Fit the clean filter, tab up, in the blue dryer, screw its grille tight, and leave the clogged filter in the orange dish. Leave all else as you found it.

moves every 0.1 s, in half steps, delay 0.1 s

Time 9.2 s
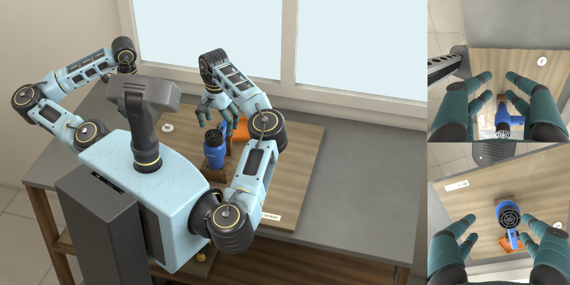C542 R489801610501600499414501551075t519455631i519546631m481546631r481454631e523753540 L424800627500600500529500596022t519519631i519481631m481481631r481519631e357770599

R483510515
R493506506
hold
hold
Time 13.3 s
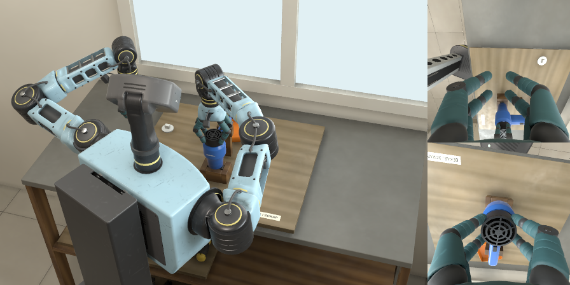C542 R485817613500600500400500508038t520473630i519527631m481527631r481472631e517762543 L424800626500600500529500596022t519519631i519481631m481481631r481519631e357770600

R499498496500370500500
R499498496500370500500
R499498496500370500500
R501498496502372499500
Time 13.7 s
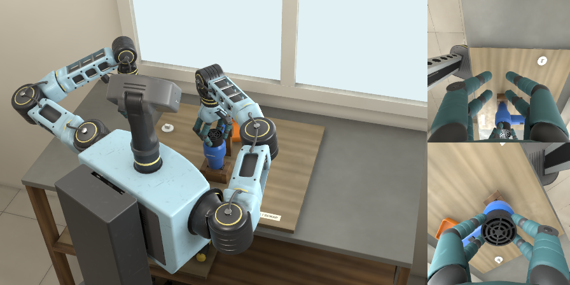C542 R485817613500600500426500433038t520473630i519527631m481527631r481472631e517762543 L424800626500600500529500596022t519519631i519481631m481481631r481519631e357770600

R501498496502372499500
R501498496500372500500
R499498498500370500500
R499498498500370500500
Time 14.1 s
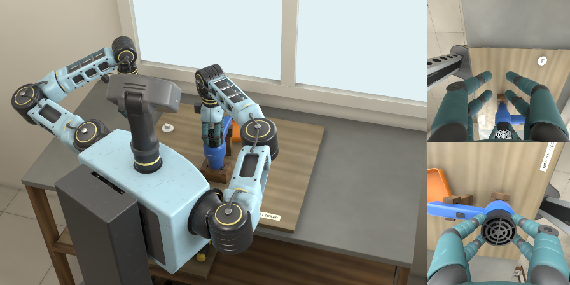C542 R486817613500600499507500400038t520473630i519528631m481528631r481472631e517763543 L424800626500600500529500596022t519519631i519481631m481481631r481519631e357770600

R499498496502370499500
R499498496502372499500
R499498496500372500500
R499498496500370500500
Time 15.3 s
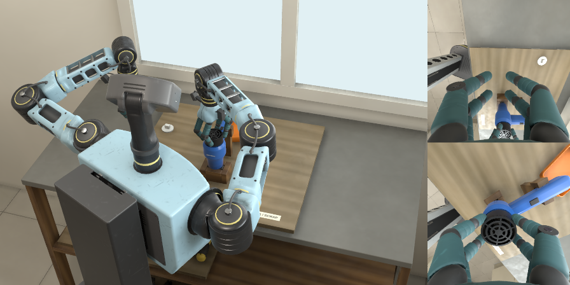C542 R485816613501600500567500574038t520473630i519528631m481528631r481473631e517764543 L424800626500600500529500596022t519519631i519481631m481481631r481519631e357770600

R501496496500372500500i501464483m501463483r501537483
R499498496500380500500i501464484m501463483r501537483
R499498498500416500500i502464484m501463483r501537483
R499498498500458500500i502464484m502463483r502537483
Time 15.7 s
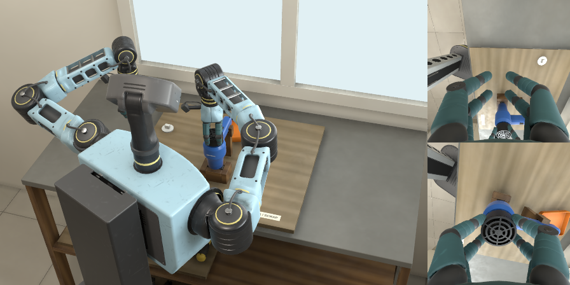C542 R485816613501600500493500600038t519473630i519527630m481528631r481472631e518764543 L424800626500600500529500596022t519519631i519481631m481481631r481519631e357770600

Ri502464484m502463483r502537483
Ri502464484m502463483r502537483
R501498496i502464484m502463483r502537483
Ri502464484m502463483r502537483
Ri502464484m502463483r502537483
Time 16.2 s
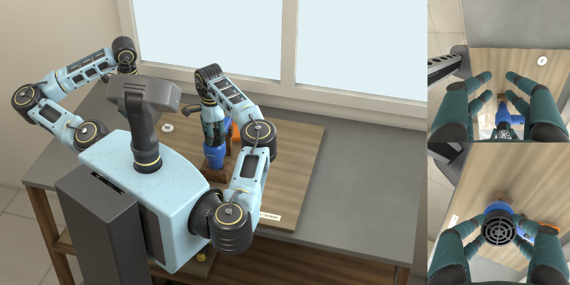C542 R485816613501600500475500597038t519473630i519527630m481528631r481472631e517764543 L424800626500600500529500596022t519519631i519481631m481481631r481519631e357770600

Rt499517495i501472489m501471489r501529489
Rt500506499i500490498m500490498r500510498
R501498496500502500500t500499500i500501500m500501500r500499500
R501498496500506500500t500497500i500503500m500503500r500497500
R499498496500514500500t500495500i500505500m500504500r500495500
R499498496500534500500
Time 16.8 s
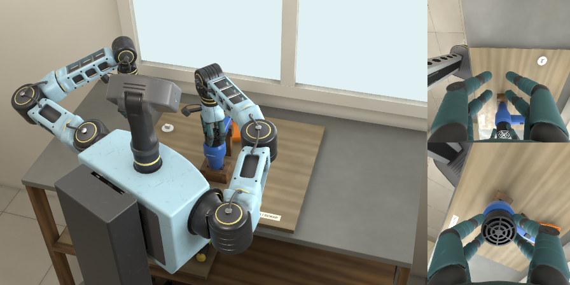C542 R485816613501600500476500597043t519471630i519530631m481530631r481470631e518764543 L424800626500600500529500596022t519519631i519481631m481481631r481519631e357770600

R499498496500558500500m500503500
R501498496500586500500
R501500498500606500500i500501500r500499500
R501500498500616500500t500499500i500501500r500499500
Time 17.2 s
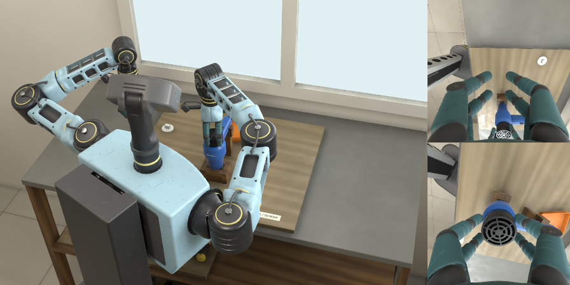C542 R485816613501600500509500600050t519467630i519533631m481533631r481467631e517764543 L424800626500600500529500596022t519519631i519481631m481481631r481519631e357770600

R499498498502618499500t500499500m500501500
R499498496502620499500t500499501
R501498496502620499500
R501500496500620500500
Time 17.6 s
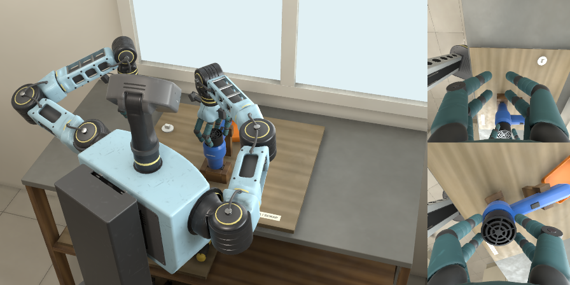C542 R485816613500600500580500561052t519466631i519534631m481534631r481466631e517763543 L424800626500600500529500596022t519519631i519481631m481481631r481519631e357770600

R501498496500620500500
R499498496500620500500
R501498496500620500500
R501500496500620500500
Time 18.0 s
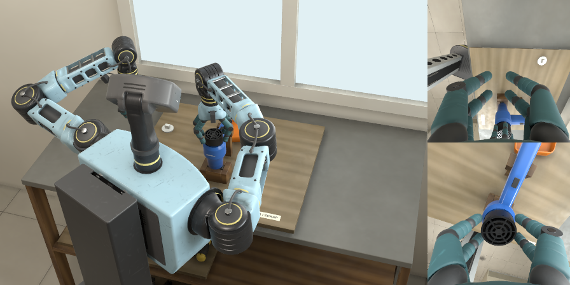C542 R485816613500600499599500489052t519466631i519534631m481534631r481466631e517763543 L424800626500600500529500596022t519519631i519481631m481481631r481519631e357770600

R501500496500620500500
R499498496500620500500
R499498496502620499500
R501498496502620499500
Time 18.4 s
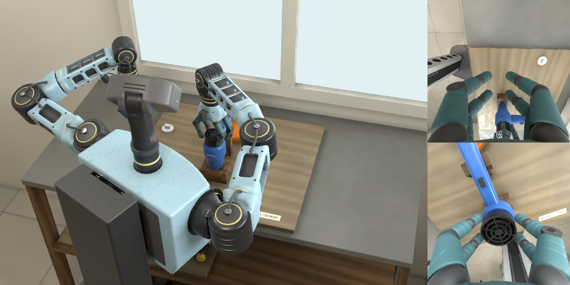C542 R485816613500600499565500424052t519466631i519534631m481534631r481466631e517762543 L424800626500600500529500596022t519519631i519481631m481481631r481519631e357770600

R501498496500620500500
R501498498500620500500
R499500498500612500500
R499500496500578500500
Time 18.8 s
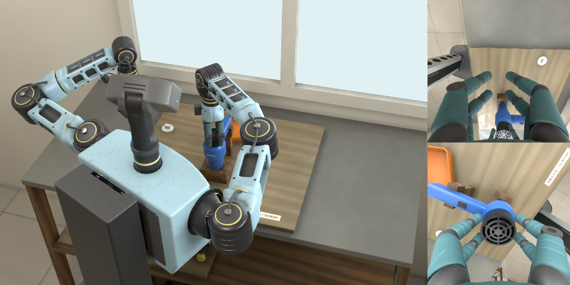C542 R485816613500600500495500400052t519466631i519534631m481534631r481466631e518762543 L424800626500600500529500596022t519519631i519481631m481481631r481519631e357770600

hold
R501498496
hold
R501498498500500500500
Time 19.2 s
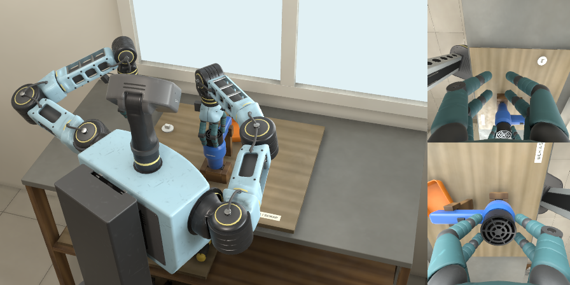C542 R485816613500600500470500404052t519466631i519534631m481534631r481466631e518762543 L424800626500600500529500596022t519519631i519481631m481481631r481519631e357770600

hold
hold
Rt499505500i500495500m500495500r500505500
R501498496500498500500
R501498496500494500500t500505500
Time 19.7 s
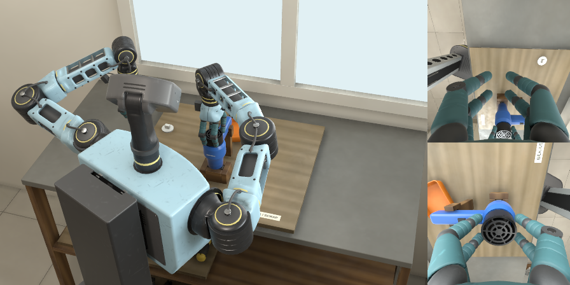C542 R485816613500600500470500404048t519468631i519532631m481533631r481468631e517762543 L424800626500600500529500596022t519519631i519481631m481481631r481519631e357770600

R501500496500490500500t500505500i500500501m500495500r500505500
R499500496500472500500t500505499i500493499m500493499r500507499
R499498496500450500500t500515496i500476494m500477494r500523494
R499498496500420500500t500524491i500462484m500464485r500536485
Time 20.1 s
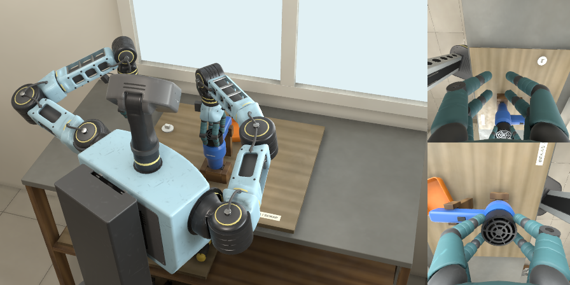C542 R485816613500600500482500402043t519471631i519530631m481530631r481471631e517762543 L424800626500600500529500596022t519519631i519481631m481481631r481519631e357770600

R501498496502396499500t500526490i500460482m500461482r500539482
R501498496502384499500
R501496496500380500500r500537483
R501496496500378500500
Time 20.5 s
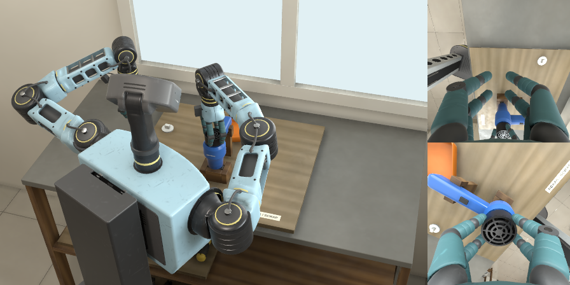C542 R485816613500600500535500406039t520473630i519528631m481528631r481473630e517762543 L424800626500600500529500596022t519519631i519481631m481481631r481519631e357770600

R499498496501378502500
R499498496501378502500
R499496496500378500500
R501496496502378499500
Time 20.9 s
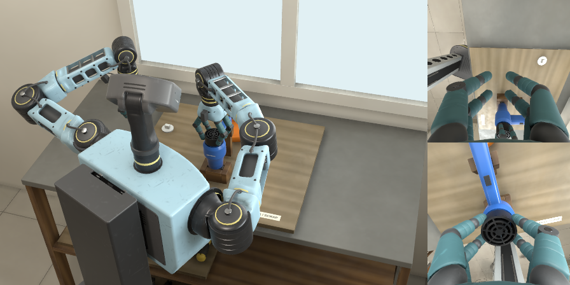C542 R485816613500600499590500457039t520473630i519528631m481528631r481473630e517763543 L424800626500600500529500596022t519519631i519481631m481481631r481519631e357770600

R499498496502378501500
R501498496501378502500
R501496496500378500500
R501496496500378500500
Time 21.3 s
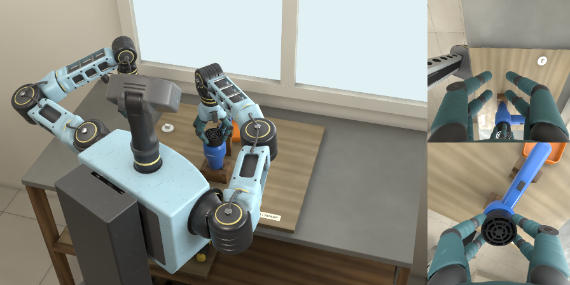C542 R486816613500600500591500541039t520473630i519528631m481528631r481473630e517763543 L424800626500600500529500596022t519519631i519481631m481481631r481519631e357770600

R499498498500380500500
R499498498500380500500
R499496496500378500500
R501496496500378500500
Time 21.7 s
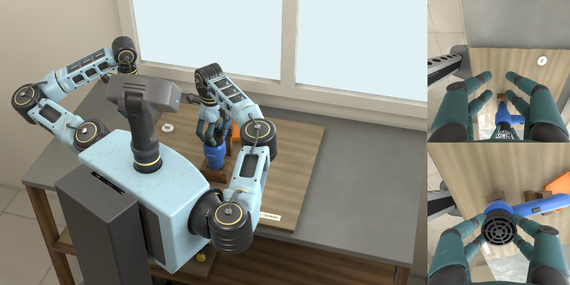C542 R485816613501600500547500588039t520473630i519528631m481528631r481473630e517763543 L424800626500600500529500596022t519519631i519481631m481481631r481519631e357770600

R501496496500386500500
R501496496500422500500
R499498496498460501500
hold
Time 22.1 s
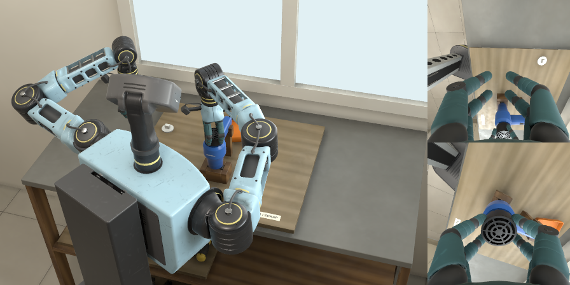C542 R486816613501600501480500598039t520473630i519528631m481528631r481473630e518763543 L424800626500600500529500596022t519519631i519481631m481481631r481519631e357770600

hold
hold
R501498496500502500500t499518494i501470488m501470489r501529489
R501498496500504500500t500506499i500489498m500489498r500510498
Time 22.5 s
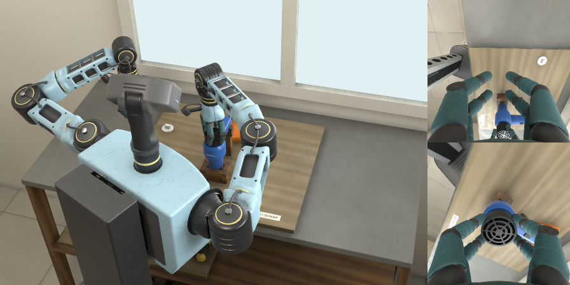C542 R485816613501600500475500597039t520473630i519528631m481528631r481473630e517764543 L424800626500600500529500596022t519519631i519481631m481481631r481519631e357770600

R501498496500506500500t500499500i500501500m500501500r500499500
R501498496500512500500t500497500i500503500m500503500r500497500
R501498496500534500500t500496500i500505500m500505500r500496500
R499498496500560500500t499494500i500505500m500505500r500495500
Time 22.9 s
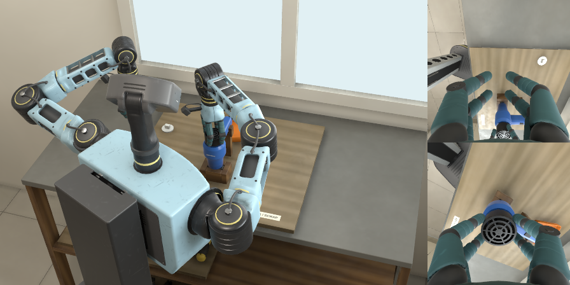C542 R485816613501600500484500599046t520470630i519531631m481531631r481469631e518763543 L424800626500600500529500596022t519519631i519481631m481481631r481519631e357770600

R499498496500586500500i500505500m500505500r500495500
R499498498500606500500i500502500m500502500r500497500
R501498498500616500500t500499500
R501500496500620500500
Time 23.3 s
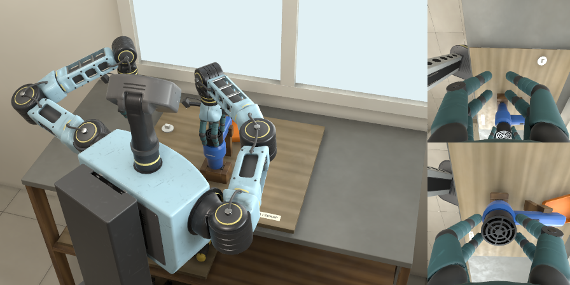C542 R485815613500600499543500590054t519465631i519535631m481535631r481465631e517763543 L424800626500600500529500596022t519519631i519481631m481481631r481519631e357770600

R501500496502620499500
R501500496502620499500
R501498496500620500500
R501498496500620500500
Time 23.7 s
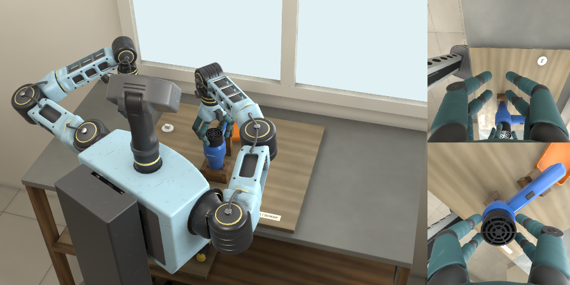C542 R485816613500600500590500544054t519465631i519535631m481535631r481465631e517763543 L424800626500600500529500596022t519519631i519481631m481481631r481519631e357770600

R499498496500620500500
R499498496500620500500
R501498496500620500500
R501498498500622500500
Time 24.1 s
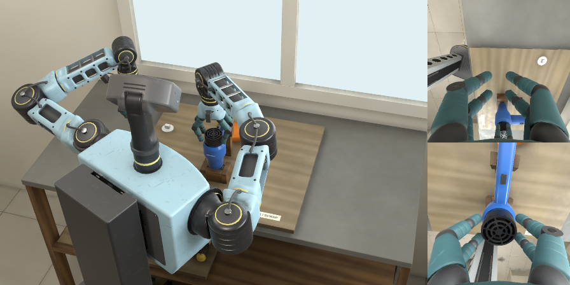C542 R485815613500600499592500462054t519465631i519535631m481535631r481465631e517762543 L424800626500600500529500596022t519519631i519481631m481481631r481519631e357770600

R501498498500622500500e499506498
R499498496500620500500
R499500496500620500500
R501500496499620498500
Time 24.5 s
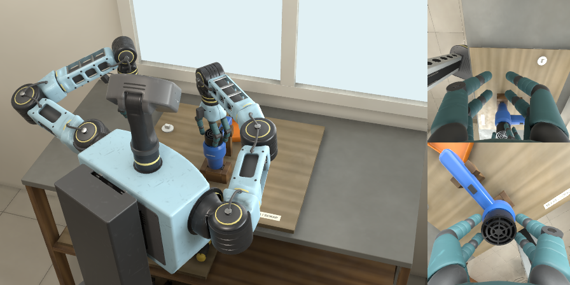C542 R485815613499600500540500408054t519465631i519535631m481535631r481465631e518763543 L424800626500600500529500596022t519519631i519481631m481481631r481519631e357770600

R501500496499620498500
R501498496500614500500
R499498496500578500500
R499498496500538500500
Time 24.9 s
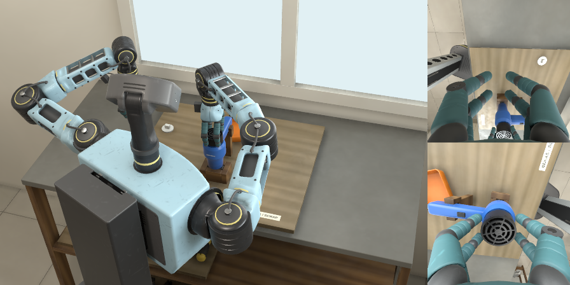C542 R485816613500600500478500402054t519465631i519535631m481535631r481465631e518762543 L424800626500600500529500596022t519519631i519481631m481481631r481519631e357770600

hold
hold
hold
R501498498t500510500i500489500m500490500r500510500
R501498498500498500500t500507500i500489499m500490499r500510499
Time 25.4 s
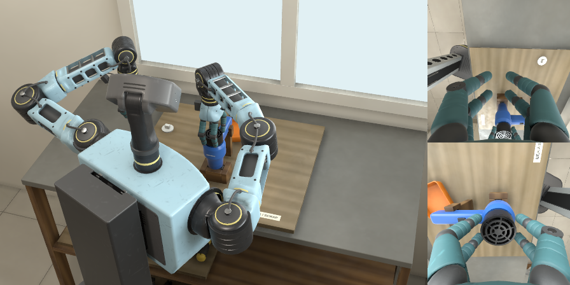C542 R485815613500600500469500405053t519465631i519535631m481535631r481465631e517762543 L424800626500600500529500596022t519519631i519481631m481481631r481519631e357770600

R501498498500496500500t500504500i500496500m500496500r500504500
R501500496502490499500t500504500i500494499m500494499r500506499
R501500496502472499500t499514497i500478494m500478494r500522494
R501498496500448500500t499524492i500463485m500464486r500536486
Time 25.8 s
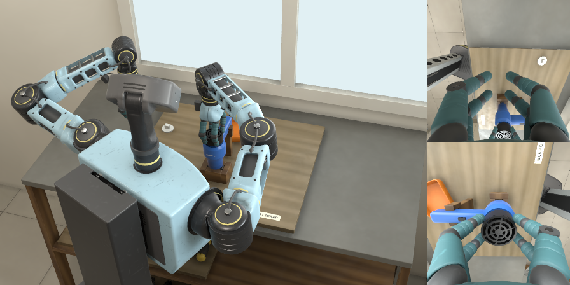C542 R485816613500600500476500403042t519471631i519530631m481529631r481471631e518762543 L424800626500600500529500596022t519519631i519481631m481481631r481519631e357770600

R501498498500416500500t500527490i500460482m500460482r500540482
R501498498500390500500
R501498496500374500500t499524491
R501498496500370500500
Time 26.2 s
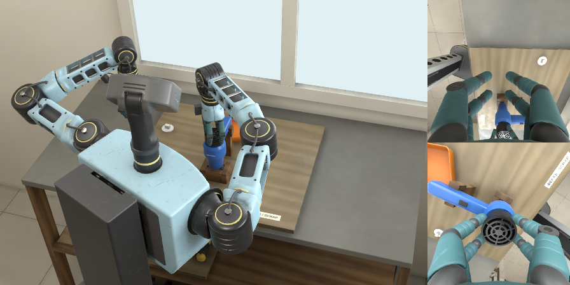C542 R486816613500600500527500404038t520474630i519528631m481528631r481472631e517763543 L424800626500600500529500596022t519519631i519481631m481481631r481519631e357770600

R499498496500368500500
R499498496502368499500
R499498496502368501500
R501498496501370502500
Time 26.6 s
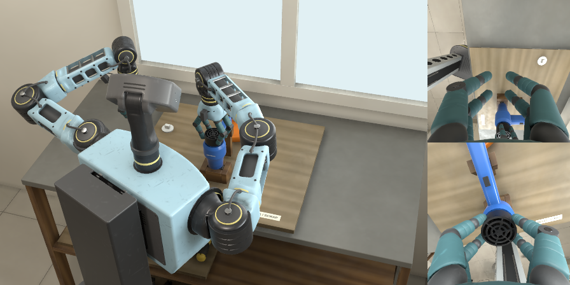C542 R485815613500600500594500465039t519473630i519528631m481528631r481472631e517763543 L424800626500600500529500596022t519519631i519481631m481481631r481519631e357770600

R501498496500370500500
R499498498500368500500
R499498498500368500500
R501498498500368500500
